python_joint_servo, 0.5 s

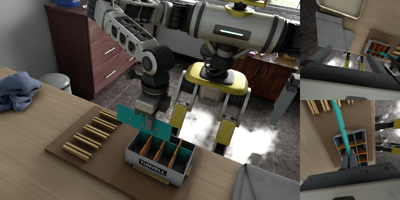R joints 103 36 -106 101 -81 81 -24, 445 -139 887, 0 -1 -100, -100 5 0, 2. L joints 125 27 -112 70 -60 97 -141, 509 176 1080, 0 0 -100, 0 -100 0, 110. Torso joints 338. Base. Camera 858 -4 1311, -75 -26 -61, -39 92 9
right.servo_j([1.791, 0.625, -1.845, 1.755, -1.419, 1.405, -0.426])
right.gripper.move(0.002)
left.servo_j([2.188, 0.474, -1.951, 1.227, -1.039, 1.691, -2.461])
left.gripper.move(0.110)
torso.move(0.338)
base.move(0.000, 0.000, 0.000)

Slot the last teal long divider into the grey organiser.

right.servo_j([1.749, 0.405, -1.810, 1.580, -1.406, 1.405, -0.377])
right.gripper.move(0.000)
